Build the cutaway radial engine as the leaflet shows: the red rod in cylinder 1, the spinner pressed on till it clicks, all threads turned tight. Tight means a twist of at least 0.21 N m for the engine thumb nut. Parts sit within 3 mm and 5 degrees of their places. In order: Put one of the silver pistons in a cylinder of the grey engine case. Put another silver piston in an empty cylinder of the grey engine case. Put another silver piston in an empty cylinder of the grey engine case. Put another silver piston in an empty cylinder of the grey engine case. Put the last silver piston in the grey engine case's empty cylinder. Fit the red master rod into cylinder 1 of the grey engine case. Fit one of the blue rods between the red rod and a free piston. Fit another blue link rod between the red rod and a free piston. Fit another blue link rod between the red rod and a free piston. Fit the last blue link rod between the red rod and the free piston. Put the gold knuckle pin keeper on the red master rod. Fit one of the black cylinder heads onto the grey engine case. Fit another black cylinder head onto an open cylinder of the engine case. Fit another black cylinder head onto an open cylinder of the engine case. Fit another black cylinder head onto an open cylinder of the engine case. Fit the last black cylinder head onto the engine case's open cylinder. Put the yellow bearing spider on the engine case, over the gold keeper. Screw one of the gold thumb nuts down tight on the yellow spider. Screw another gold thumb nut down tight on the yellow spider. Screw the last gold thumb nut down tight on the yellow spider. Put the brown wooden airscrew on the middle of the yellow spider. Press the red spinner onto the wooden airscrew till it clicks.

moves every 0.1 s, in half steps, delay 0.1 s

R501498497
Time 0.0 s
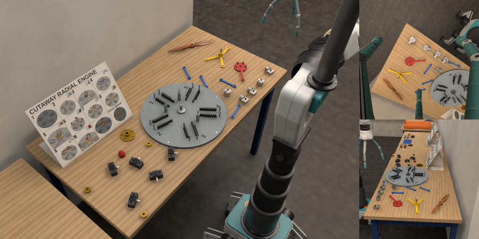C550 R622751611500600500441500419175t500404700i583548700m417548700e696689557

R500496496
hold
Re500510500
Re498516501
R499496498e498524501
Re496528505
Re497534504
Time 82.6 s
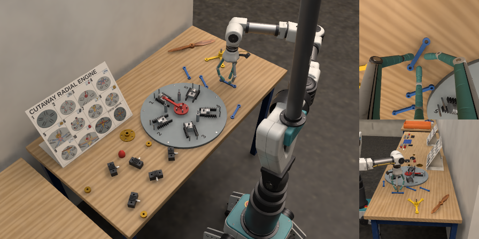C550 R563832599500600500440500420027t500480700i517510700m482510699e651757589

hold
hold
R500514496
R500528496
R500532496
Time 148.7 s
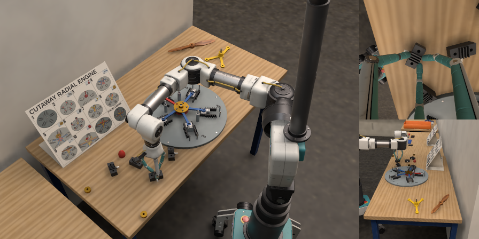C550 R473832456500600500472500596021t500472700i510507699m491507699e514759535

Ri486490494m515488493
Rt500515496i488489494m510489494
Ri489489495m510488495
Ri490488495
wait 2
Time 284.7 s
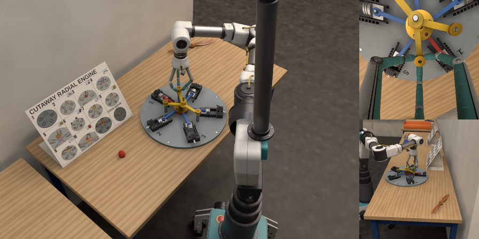C550 R499815566498600499407498536021t500484698i516509699m486509699e587753582

R500500498502500498500
R498502498502500496500
R496508498t501511497i478489491m521490492
R498512498
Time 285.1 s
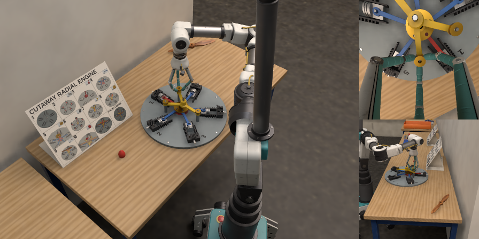C550 R499816566500600500407500536021t500484698i516509699m486509699e586753582

R500510496
R500508496500502500500
R500502496500520500500
R500500496500542500500
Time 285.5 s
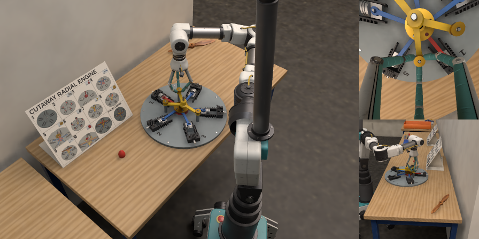C550 R499818566500600500408500538021t500483699i515508698m486509699e586753582

R500500496500582500500
R500500498500618500500
R500498498500644500500
R500498498500656500500
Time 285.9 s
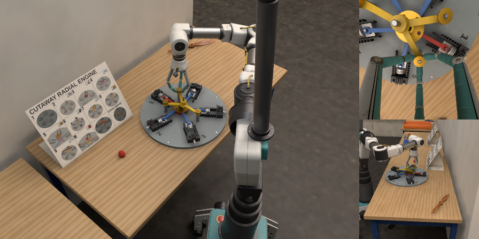C550 R498818566500600500440500580021t500483699i516506698m487510699e585752582

R500500498500660502500t501513496i477493492m519488492
R500500498500660502500
R502498498500660502500
R502498498500660500500e500502500
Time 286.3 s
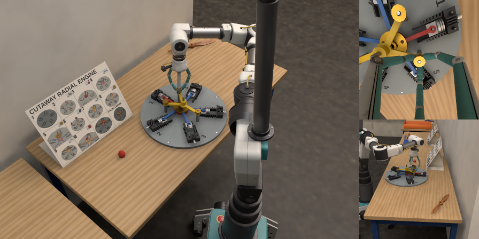C550 R498818566500600500523500597021t500483699i516507698m487510699e586752582

R502498498500660500500t501513496i477494492m519487492
R502500498500660500500
R502500498500660500500t501510497i480496493m515488493
R502500498500658500500t501509497i482497494m513489494
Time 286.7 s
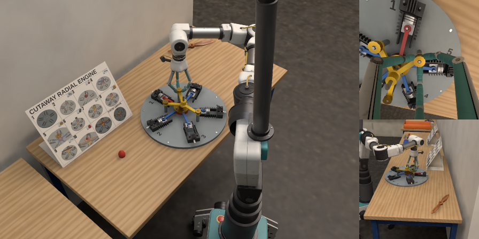C550 R498818566500600500590500544021t500483699i516507698m486510699e585752582

R502498498500658500500t501511497i480496493m515488493e506504502
R502498498500658502500t501513496i478494492m518488492
R502498498500660502500t501514496i479492492m520489492
R502500498500660500500t501513496i480490492m521491492
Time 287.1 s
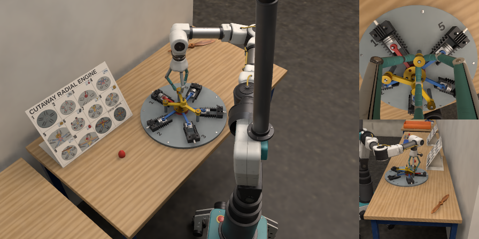C550 R498818566500600500592500460021t500483699i514510698m484507699e586752582

R502498498498660500500t501513496
R502498496498660500500
R502498496500660500500
R502498496500660500500e502506502
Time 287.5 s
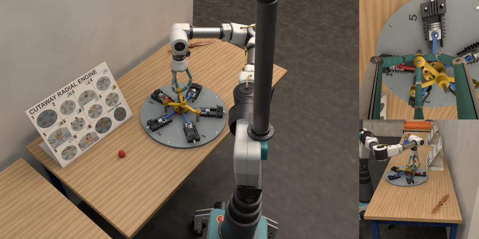C550 R498818566500600500527500404021t500483699i514509698m485507699e586752582

R502500496500660500500
R502498496500660500500t501513496i480489492m522492492
R502498496498658500500
R502500496498650500500t501510497i485492494m516494494
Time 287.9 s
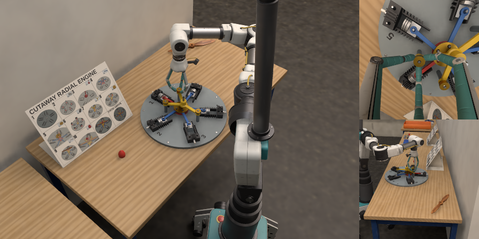C550 R498818566500600500444500417021t500483699i515508698m485508699e585752582

R502500498500610500500t500504499i494498498m505497498
Rt500499500i500501500m499499500
R500498498500518500500i500502500m498499500
R500498498500488500500t500498500i501502500m498499500
